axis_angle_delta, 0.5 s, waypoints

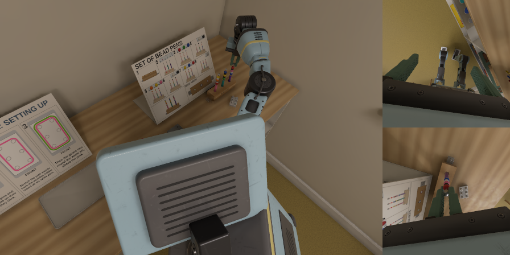R -11 -853 947, 1 0 -100, -97 23 -1, 11. L 340 135 1044, 0 0 -100, 0 -100 0, 110. Base. Camera 217 66 1741, -4 -55 -83, -100 -5 8

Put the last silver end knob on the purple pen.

right position: 0.0 -0.1 -0.8; gripper: 0.0
left position: 0.0 0.0 0.0
